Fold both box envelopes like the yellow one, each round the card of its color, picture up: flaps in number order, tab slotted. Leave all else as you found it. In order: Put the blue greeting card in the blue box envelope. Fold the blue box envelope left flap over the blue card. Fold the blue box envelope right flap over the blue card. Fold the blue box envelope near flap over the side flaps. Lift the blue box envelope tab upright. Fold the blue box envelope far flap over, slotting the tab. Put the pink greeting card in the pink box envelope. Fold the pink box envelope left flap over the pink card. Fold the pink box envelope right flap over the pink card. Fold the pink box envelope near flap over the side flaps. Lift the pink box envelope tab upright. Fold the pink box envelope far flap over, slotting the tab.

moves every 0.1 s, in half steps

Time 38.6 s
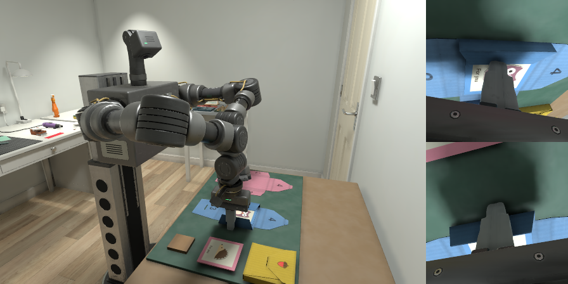C519 R509629418502600504406500533000e471534375 L519626444516591461590470468000e534539520

R506486513518500493500e470514470
R508486516515500496500e482504484
R512492529516500494500e487508487
R514494535520500493500
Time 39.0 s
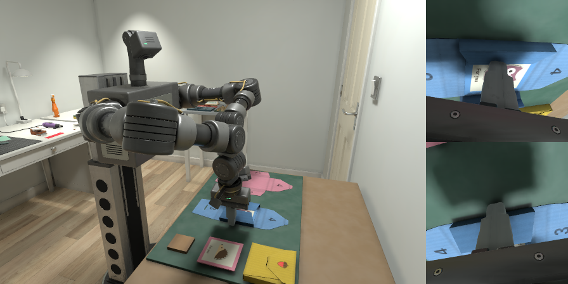C519 R511626422506599516406500533000e466536371 L519626444516591461590470468000e534539520

R511490525520500493500
R506486510518500493500
R506478513512500495500
R508476519
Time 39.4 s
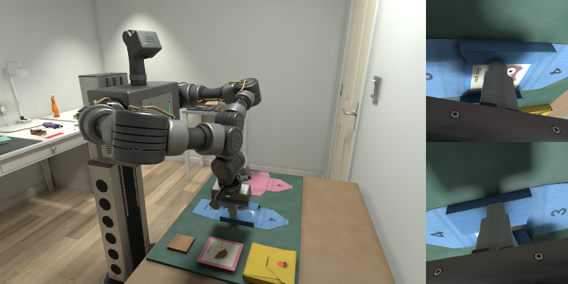C519 R512623426510595528406500533000e462538367 L519626444516591461590470468000e534539520

R511484525
R512498527 L502512499
R507516515
R503528503
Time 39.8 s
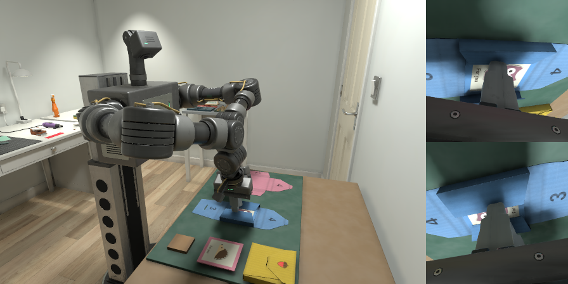C519 R514622431510595528406500533000e466537370 L519626444516591461590470468000e534539520

R502530499
R501526502
R501522502
R503516500
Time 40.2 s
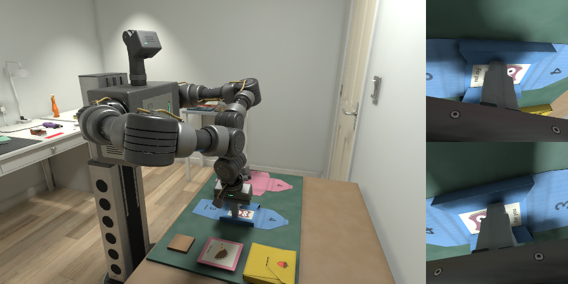C519 R514626431511595528406501533000e466540370 L519626444516591461590470468000e534539520

R502516499501500502500 L502512499
hold
hold
R502506499
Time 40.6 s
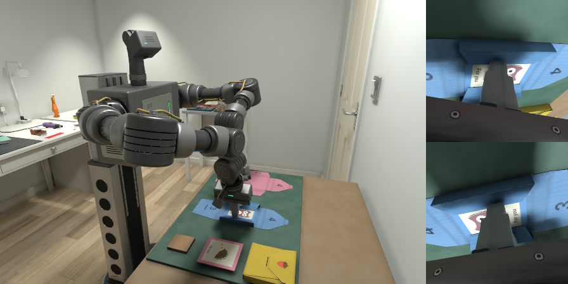C519 R514626431510595528406500533000e466541370 L519626444517591461590470468000e534539520

R502496499498500501500
R507490496498496501500
R518488493500490500510e508482509
R532494489500474497508
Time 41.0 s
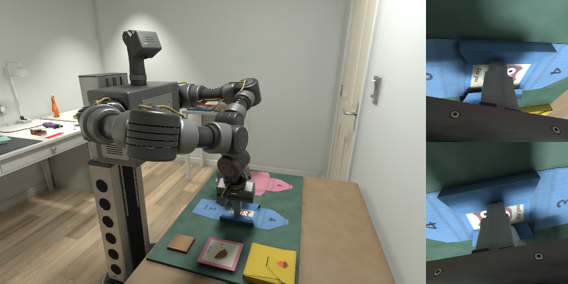C519 R517624430508596528404500527005e467538371 L519626444516591461590470468000e534539520

R543500485500456497518
R547500487500442497500
R545500491500432497524
R537500498502424496500
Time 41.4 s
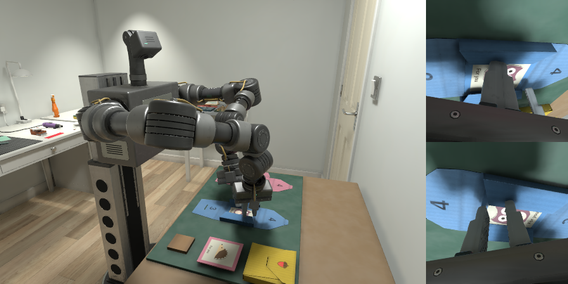C519 R526624428497595530402502481029e475536379 L519626444516591461590470468000e534539520

R531502503503422497520e551478564
R524500506506424498500e548478567
R516498510509426498511e542480566
R507500512509428498500e539480569
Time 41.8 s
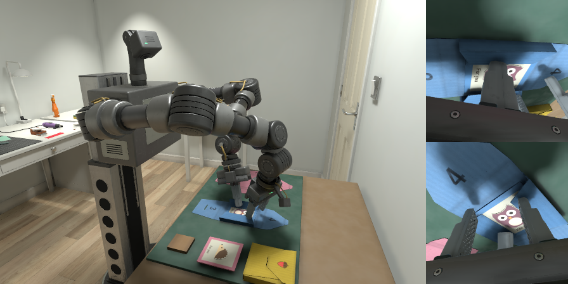C519 R530624430481594529428506431053e486532393 L519626444516591461590470468000e534539520

R502498514508430501509e536486569
R496498514508434504500e535498570
R492504512504442505500e532510567
R495510507494464508500e528516562
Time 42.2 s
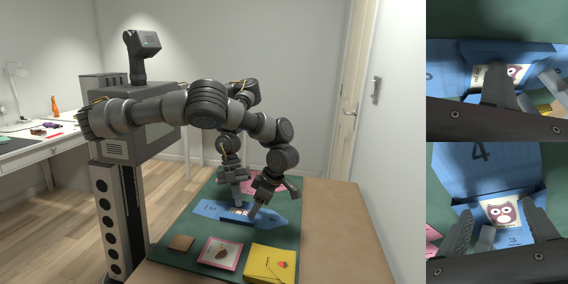C519 R529623433466592520465508407062e493531408 L519626444516591461590470468000e534539520

R500514503485488507500
R500514500488498505500
R502510499 L502510499
R500510497 L502498499
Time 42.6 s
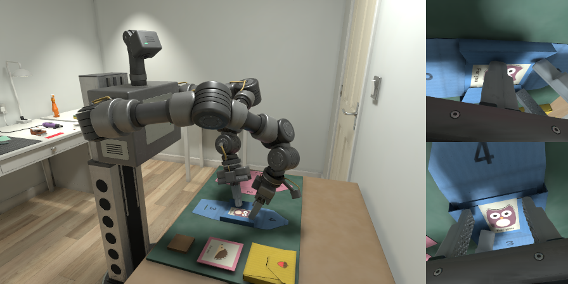C519 R529625434463592513468500405062e496533416 L519626444516591461590470468000e534539520

R500510497 L494486502503504500500
R500512497 L457476520507526496500e493464498
R500514497 L419474537515552493500e485454489
R500514497497502500500 L411484537520566493500e482458484
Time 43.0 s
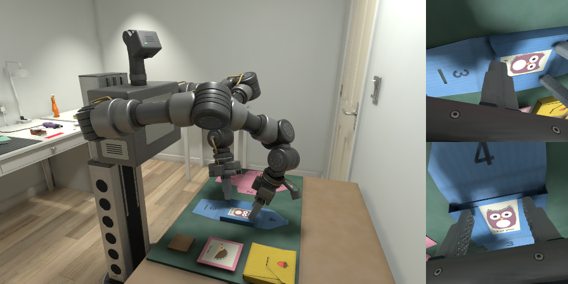C519 R529626434463592513468501405062e496533416 L507621449510593465577471444000e532533519

L421492530523574494500
L435498523523576494500
L442502517522576492500
L443506516522576492500
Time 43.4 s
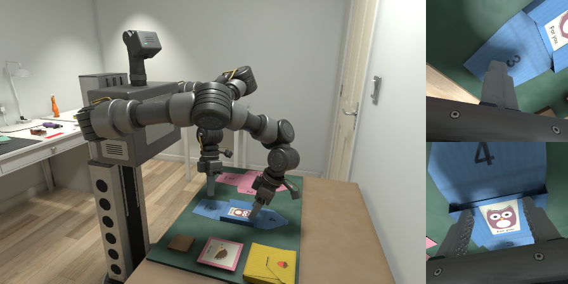C519 R529626434463592513467501405062e496533416 L492621454500598479532480407000e527527513

L445510515523574494500
L446516514525574492500e446482441
L449522511522570492500
L464526507516556494500
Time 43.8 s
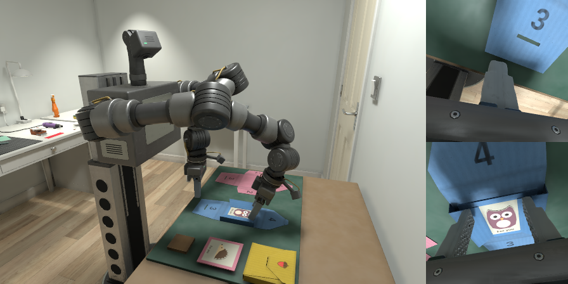C519 R529626434463592513467501405062e496533416 L481625457499600496479496402000e516523502

L480526504510538497500
L493518501504518499500
hold
hold
hold
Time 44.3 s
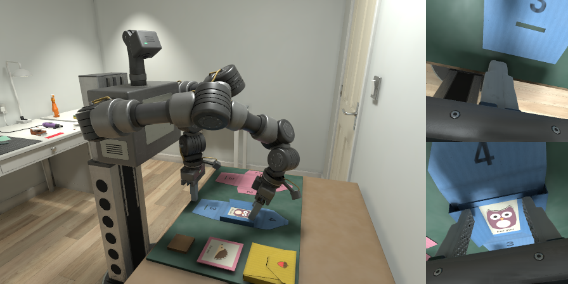C519 R529626434463592513467501405062e496533416 L479628457500600500467500406000e512525497

L509508498
L515514496
L516510494
L516502494
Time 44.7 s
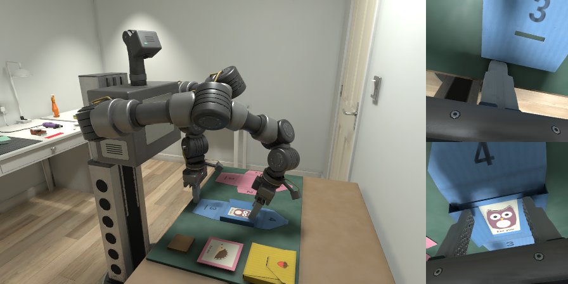C519 R529626434463592513467501405062e496533416 L481629457500600500467500406000e513526498

L512496495
L507492496
L502494499
L497500500
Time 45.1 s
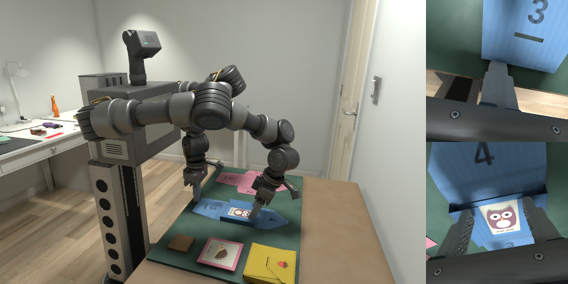C519 R529626434463592513467501405062e496533416 L481628457500600500467500406000e513526498

L497506500
L502510499
L509506498
L510502497
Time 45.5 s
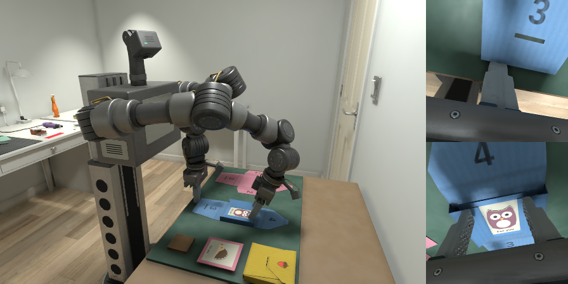C519 R529626434463592513467501405062e496533416 L481629457500600500467500406000e513527498

L507500496
hold
L509496495
L510494497
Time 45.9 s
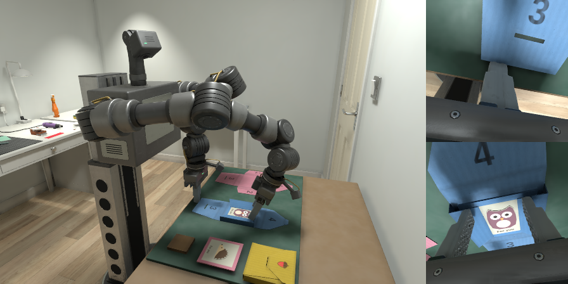C519 R529626434464592513468501405062e496533416 L481629457499600500467500406000e514526498

L510492497
L510490497
L510486497
L512482495500500497500
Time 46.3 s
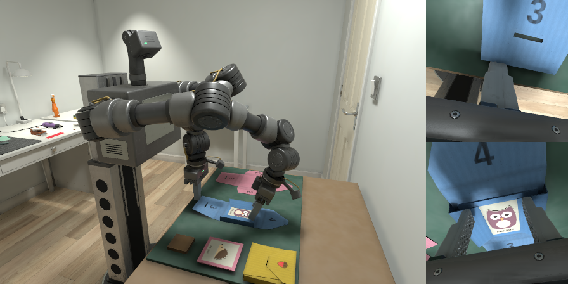C519 R529626434464592513467501405062e496533416 L482626456499600500467500406000e514525499

L515476496499500493500
L518472493495500488500
L524470491489500483500
L532466489481498480500
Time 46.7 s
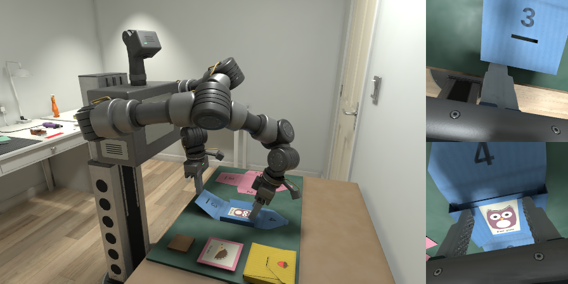C519 R529626434464592513467501405062e496533416 L485619455508599494466497406000e512519499

L544462484478498480500e494456518
L554458481478498480500
L563466479479498484500
L565480477480498491500
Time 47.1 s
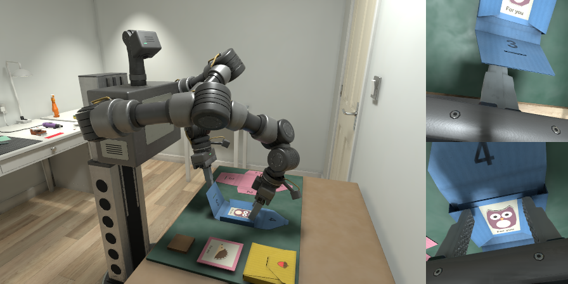C519 R529626434464592513467501405062e496533416 L496611451521595478467486407000e513511505

L546520483480498498500
L524556491483498504500
L510568494484500506500
L509556495484500506500
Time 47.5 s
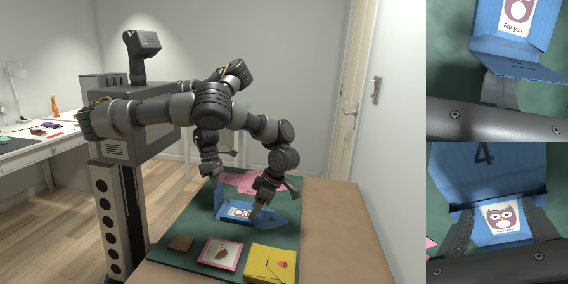C519 R529626434463592513467501405062e496533416 L501622449519592466468473409000e521520508

L513524494485502513500
L522494492487506519500e548514561
L532482489488508526500
L538486486489510530500
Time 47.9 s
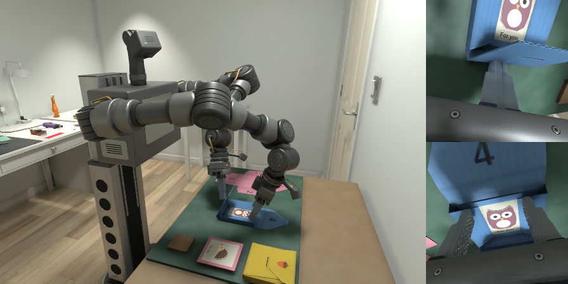C519 R529626434464592513467501405062e496533416 L506621448503590457470460414000e531526520

L537498488493512532500
L529508491494514531500
L516512494498510520500
L507512496
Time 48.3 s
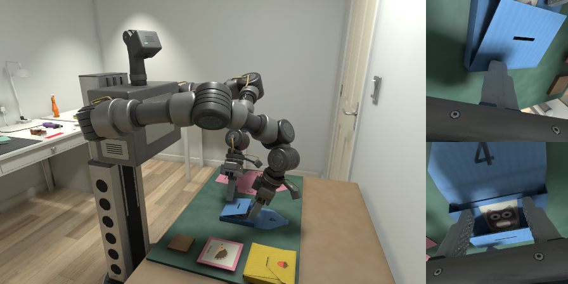C519 R529626434463592513467500405062e496533416 L510623447484588455471452417000e538534531

L503512497
R500512497 L503510497
R502504496 L503510497
R503496495499502498460 L503512497
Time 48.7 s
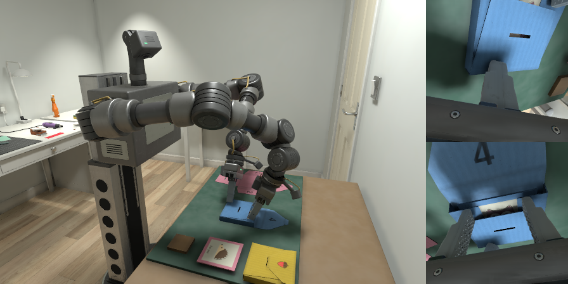C519 R529625434463592513467500405062e496533416 L511624447484588455471452417000e539535531

R508486494498502494460 L503512497500500500500
R516478492494502487460
R546474483492500478460
R576474473490500472460
